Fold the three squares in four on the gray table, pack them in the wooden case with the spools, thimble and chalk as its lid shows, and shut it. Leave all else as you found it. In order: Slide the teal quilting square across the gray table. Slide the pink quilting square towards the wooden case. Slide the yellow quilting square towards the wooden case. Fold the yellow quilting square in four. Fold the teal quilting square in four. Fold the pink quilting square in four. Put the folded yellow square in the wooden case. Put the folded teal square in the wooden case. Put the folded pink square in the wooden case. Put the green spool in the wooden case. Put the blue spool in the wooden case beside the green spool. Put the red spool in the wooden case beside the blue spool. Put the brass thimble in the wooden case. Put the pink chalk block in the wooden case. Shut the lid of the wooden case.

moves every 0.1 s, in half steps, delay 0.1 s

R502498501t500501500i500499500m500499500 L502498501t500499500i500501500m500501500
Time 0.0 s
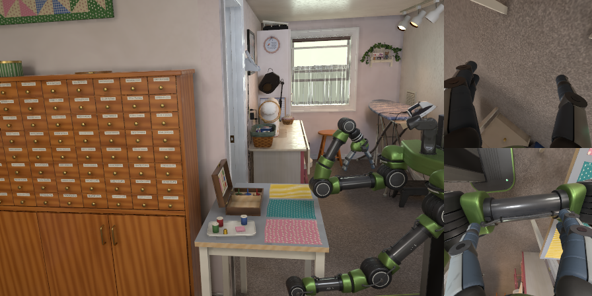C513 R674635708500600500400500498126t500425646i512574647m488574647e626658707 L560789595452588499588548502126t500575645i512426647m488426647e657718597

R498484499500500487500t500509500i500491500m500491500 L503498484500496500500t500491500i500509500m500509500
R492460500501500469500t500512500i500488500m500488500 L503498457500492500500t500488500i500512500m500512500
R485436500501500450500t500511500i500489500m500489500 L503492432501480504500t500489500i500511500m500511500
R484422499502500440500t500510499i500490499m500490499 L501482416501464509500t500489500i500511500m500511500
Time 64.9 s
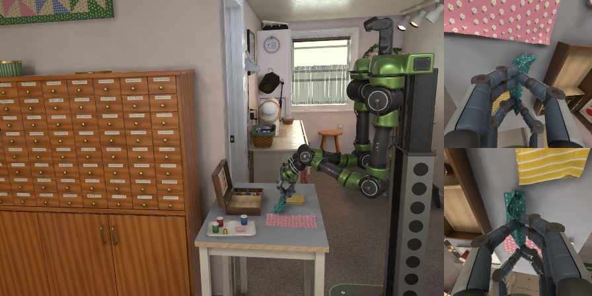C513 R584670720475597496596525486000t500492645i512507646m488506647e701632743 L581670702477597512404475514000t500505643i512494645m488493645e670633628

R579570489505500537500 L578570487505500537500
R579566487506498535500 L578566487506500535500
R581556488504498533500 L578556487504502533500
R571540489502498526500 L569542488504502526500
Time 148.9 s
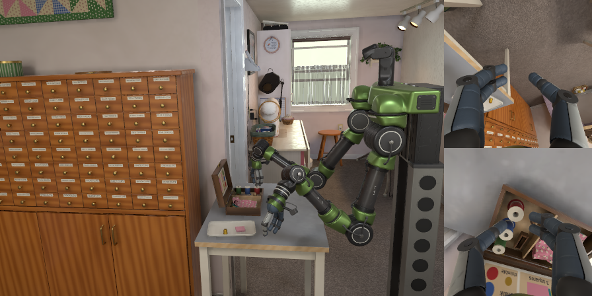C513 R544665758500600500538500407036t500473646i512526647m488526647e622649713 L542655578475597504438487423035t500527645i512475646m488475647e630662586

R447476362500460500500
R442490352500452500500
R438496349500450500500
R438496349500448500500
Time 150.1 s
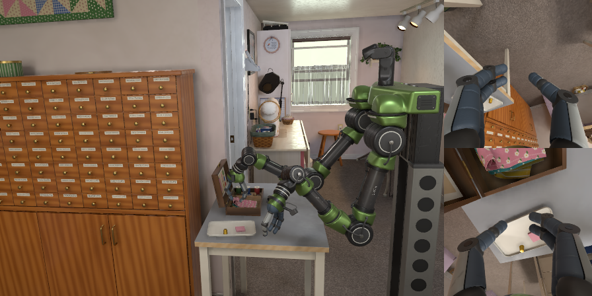C513 R511663681500600501596500470036t500473646i512526647m488526647e608640686 L542655577475597504438487423035t500527645i512475646m488475647e631662586

R440508349497450501500
R440508351497456501500
R443508361499466502500
R461504402499480502500
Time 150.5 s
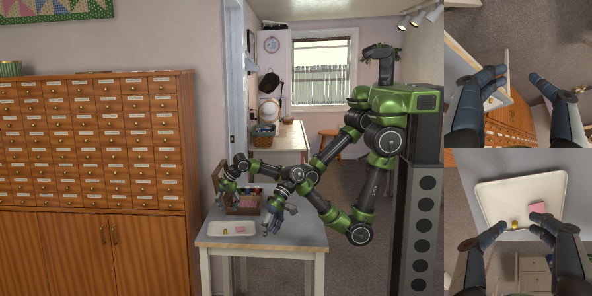C513 R501665655500600500600500497036t500473646i512526647m488526647e599630675 L542655577475597504438487423035t500527645i512475646m488475647e631662586

R482500450
hold
R501498503
hold
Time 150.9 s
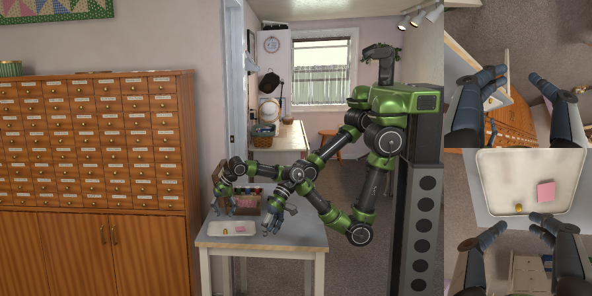C513 R498665648500600500600500501036t500473646i512526647m488526647e597626672 L542655577475597504438487423035t500527645i512475646m488475647e631662586

hold
hold
hold
hold
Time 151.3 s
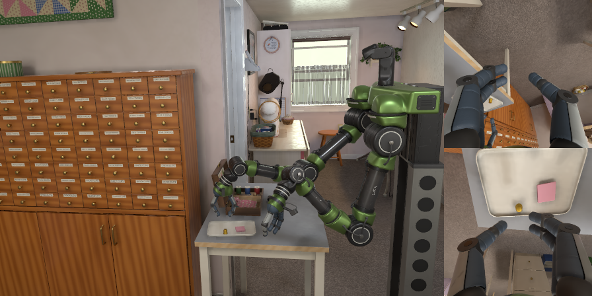C513 R498665648500600500600500501036t500473646i512526647m488526647e597627672 L542655577475597504438487423035t500527645i512475646m488475647e631662586

R503498505
hold
hold
hold
R503532503t500501500
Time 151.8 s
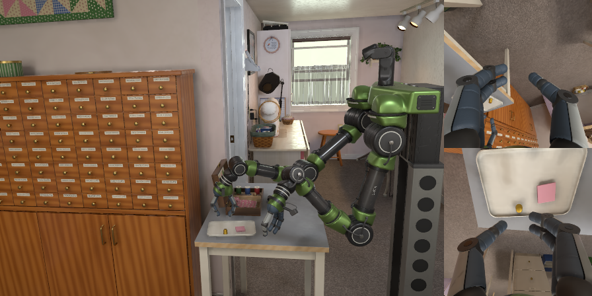C513 R498665649500600500600500501036t500473646i512526647m488526647e597627673 L542655577475597504438487423035t500527645i512475646m488475647e631662586

R505566504t500504499i500497499m500497499
R505592504t500502500i500498500m500498500
R503594503t500503500i500498500m500497500
R504578501t500499500m500499500
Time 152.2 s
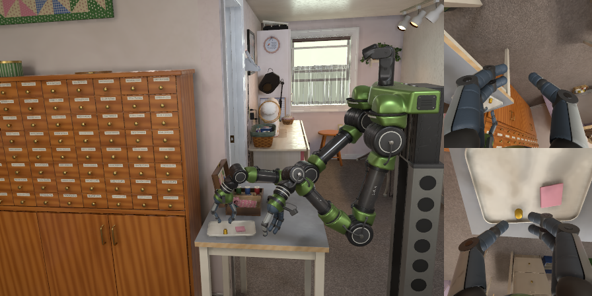C513 R498679649500600500600500501032t500476645i512524646m488524646e599629673 L542655577475597504438487423035t500527645i512475646m488475647e631662586

R504558501t500499500
R504532501t500499500
hold
R502502501
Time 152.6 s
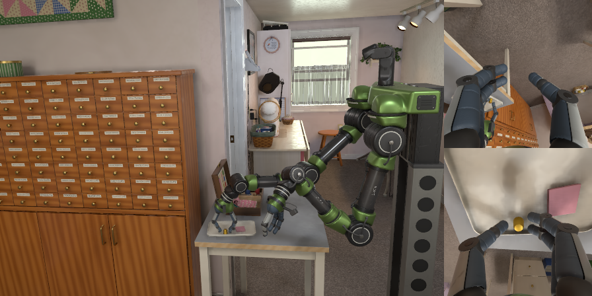C513 R498686649500600500600500501032t500475645i512524646m488523646e599629673 L542655577475597504438487423035t500527645i512475646m488475647e631662586

hold
hold
Rt500504500i500496500m500497500
Rt500505500m500496500
Ri500496500
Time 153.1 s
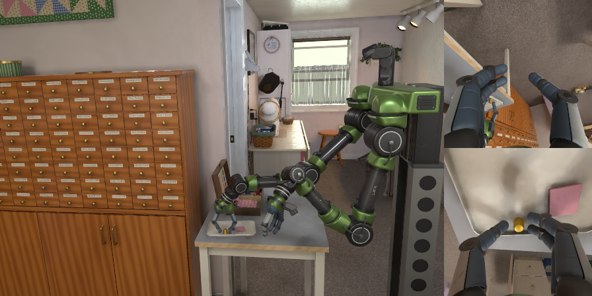C513 R498687649500600500600500501027t500478645i512521646m488521646e599629673 L542655577475597504438487423035t500527645i512475646m488475647e631662586

Rt500505500i500496500m500496500
Rt500505500i500496500m500496500
Rt500505500i500496500m500496500
Rt500505500i500496500m500496500
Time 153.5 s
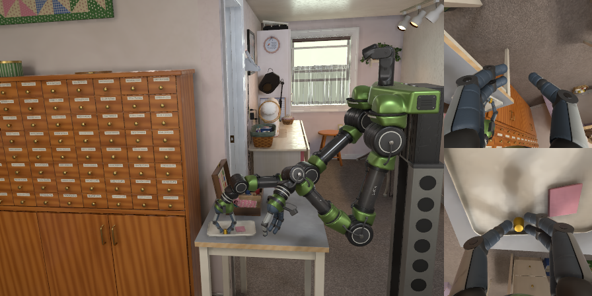C513 R498687649500600500600500501017t500483645i512517646m488517646e599629673 L542655577475597504438487423035t500527645i512475646m488475647e631662586

Rt500505500i500496500m500496500
Rt500499500i500496500m500501500
Rt500499500i500496500
Ri500496500
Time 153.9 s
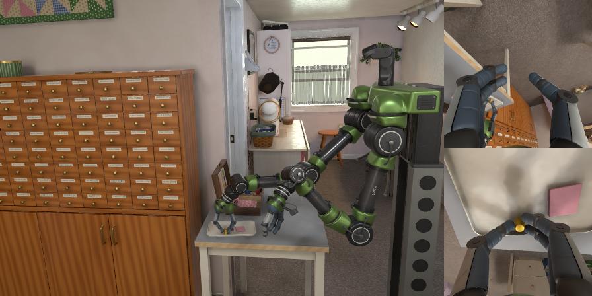C513 R498686649500600500600500501013t500484646i512513646m488517647e599629673 L542655577475597504438487423035t500527645i512475646m488475647e631662586

Ri500496500
Ri500496500
Ri500495500
Ri500495500
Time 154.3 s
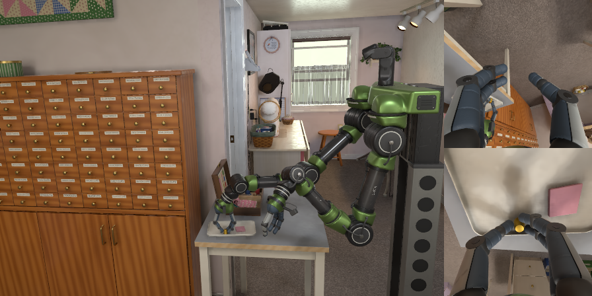C513 R498687649500600500600500501011t500484646i512508647m488517646e599629673 L542655577475597504438487423035t500527645i512475646m488475647e631662586

Rt500502500i500499500m500499500
Rt500506498i500498499m500496499
Rt500505500i500498500m500495500
Rt500501500i500499500m500499500
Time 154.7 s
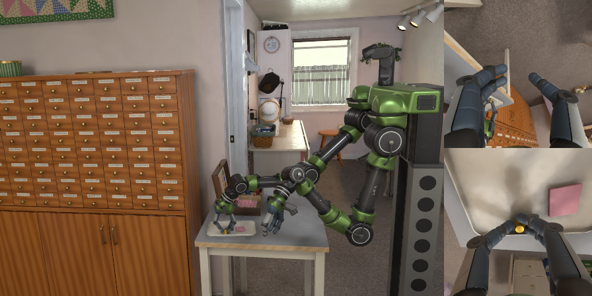C513 R498687649500600500600500501007t500487645i512506646m488517647e599629673 L542655577475597504438487423035t500527645i512475646m488475647e631662586

Rt500503499i500497499m500497499
R501494503t500505497m500496498
R501464503t500506497i500496498m500494498
R503428505t500505498i500497499
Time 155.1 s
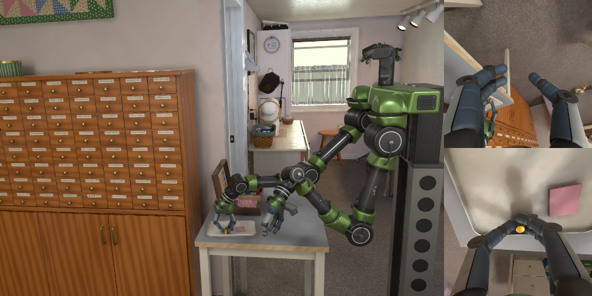C513 R498685649500600500600500501005t500488645i512504646m488517647e599629673 L542655577475597504438487423035t500527645i512475646m488475647e631662586

R509394518m500493498
R519382539500504500500i500499500
R537408576500516500500
R551446612501530498500
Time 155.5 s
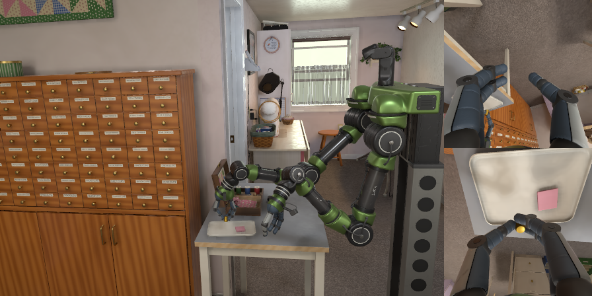C513 R500667655499600500600501498004t500488645i512502645m488517647e600631676 L542655577475597504438487423035t500527645i512475646m488475647e631662586

R562480637499538497500
R565492646501542498500
R565496646501542498500
R565498646501542498500
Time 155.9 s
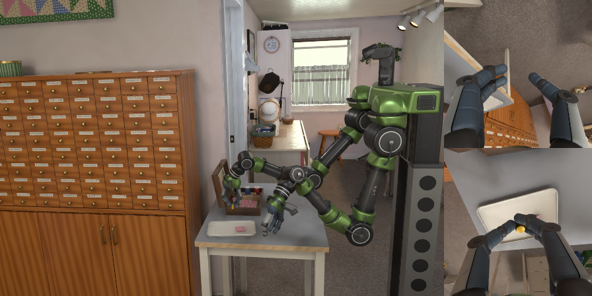C513 R511664678499600500597501475004t500488645i512502645m488517647e608641685 L542655577475597504438487423035t500527645i512475646m488475647e630662586

R565498646501542498500
R567500647500542500500
R568500645500542500500
R568502643500542500500
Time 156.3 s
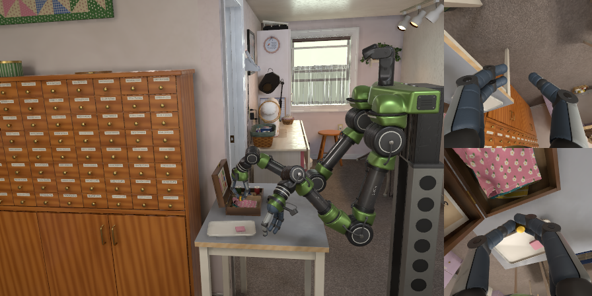C513 R522664703499600499588500452004t500488645i512502645m488517647e616647695 L542655577475597504438487423035t500527645i512475646m488475647e630662586

R568502643503542499500
R571502642503542499500
R568502643503542499500
R567508640501540498500
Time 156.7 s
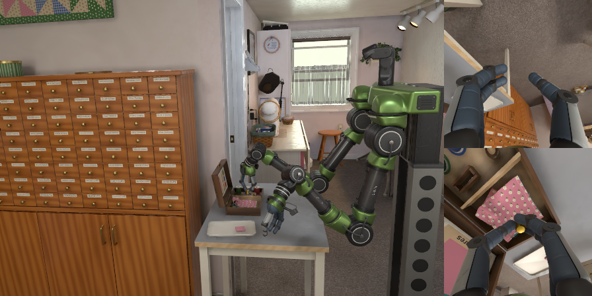C513 R534665728499600500573500431004t500488645i512502645m488517647e622651703 L542655577475597504438487423035t500527645i512475646m488475647e630662586

R559532634501534498500
R547554619501528498500t500504499i500501500m500492497
R529548580
R515526540
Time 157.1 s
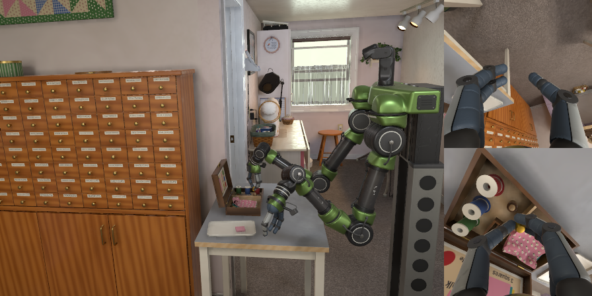C513 R542672749500600499559499419005t500488645i512503645m488517646e627653709 L542655578475597504438487423035t500527645i512475646m488475647e630662586

R505506510502502501500
hold
R501498498
hold
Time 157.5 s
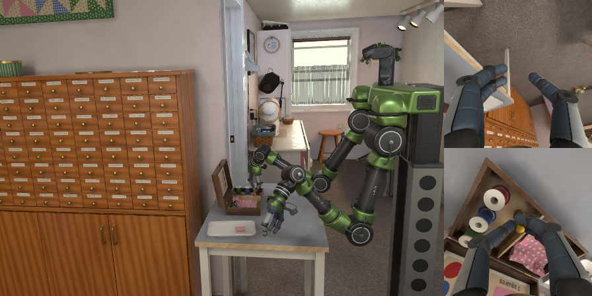C513 R543673751500600500558500419005t500488645i512503645m488517646e627653709 L542655577475597504438487423035t500527645i512475646m488475647e630662586

hold
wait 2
R501498496
hold
hold
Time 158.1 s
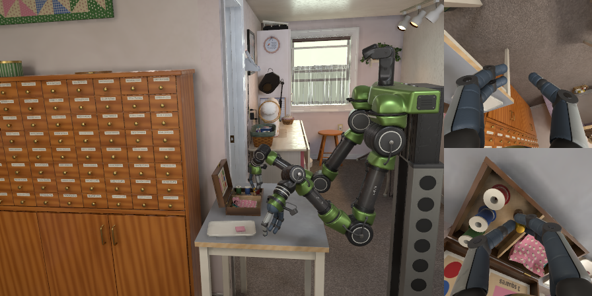C513 R543673750500600500558500419005t500488645i512503645m488517646e627653709 L542655578475597504438487423035t500527645i512475646m488475647e630662586

hold
R503506503
R503512505
R505522506
R503526503
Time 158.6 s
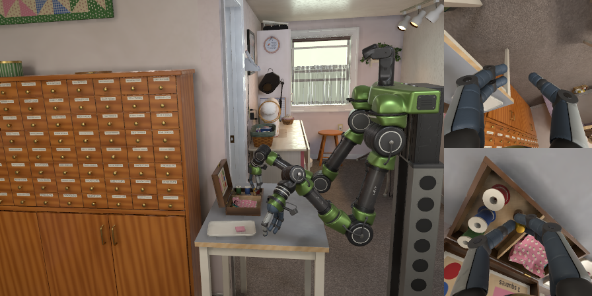C513 R543674751500600500558500419005t500488645i512503645m488517646e628653709 L542655578475597504438487423035t500527645i512475646m488475647e630662586

R502520501
hold
hold
R503500499
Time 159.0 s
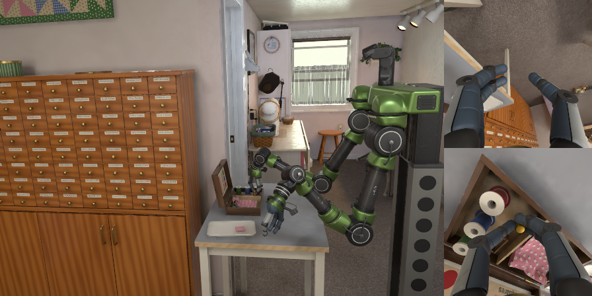C513 R543678751500600500558500419005t500488645i512503645m488517646e629654709 L542655578475597504438487423035t500527645i512475646m488475647e630662586

hold
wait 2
Rt500502500m500496499 Lt500509500i500491500m500491500
Rt500501500m500499500
Rt500499500i500502500m500502500 Lt500508500i500492500m500492500
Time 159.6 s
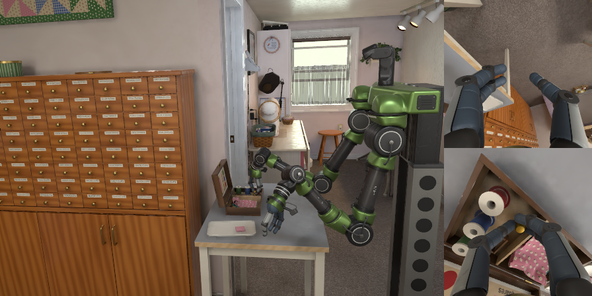C513 R543678751500600500558500419006t500487646i512503645m488517647e629654709 L542655578475597504438487423046t500532646i512469646m488469647e630662586

Rt500497500i500503500m500503500
Rt500496499i500505500m500504499
Rt500493500i500512501m500506500
Ri500514501m500504500
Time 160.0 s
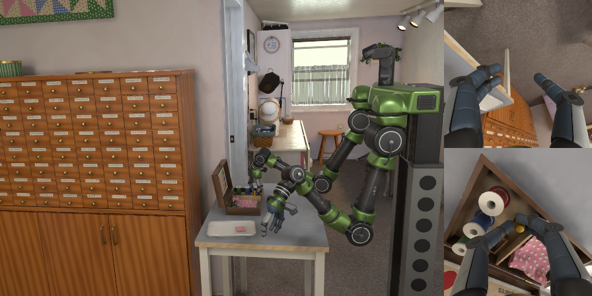C513 R543678751500600500558500419014t500483645i512508645m488521646e629654709 L542655578475597504438487423053t500536646i512465646m488466647e630662586

Rm500500501
Ri500507501m500497500
Rt500499500
R502482501 L494506527499508497500
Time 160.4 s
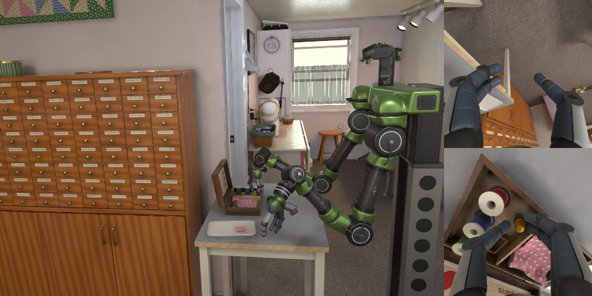C513 R543678751500600500558500419024t500479645i512519647m488521647e629654709 L542655578475597504438487423053t500536646i512465646m488465647e630662586

R502454501 L477516574494522494500
R502420494500494500500 L461526618491534489500
R503394482500484500500 L453532643490542486500
R511392453500476500500 L453532651490544486500
